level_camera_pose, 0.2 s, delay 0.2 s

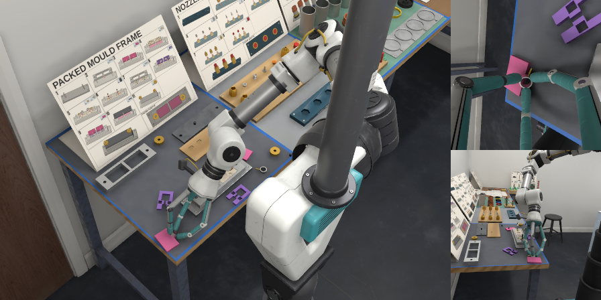R -128 1365 826, -48 79 -38, 76 59 27, 16, tips 0 -14 199, 12 7 199, -13 8 200. Base. Camera 2182, 0 78 63, 100 -1 0
R468841457452579462576559527016t500500500i500500500m500500500 B500500500

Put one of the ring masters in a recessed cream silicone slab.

R468840457452579462576559527001t500505498i494496498m507496497
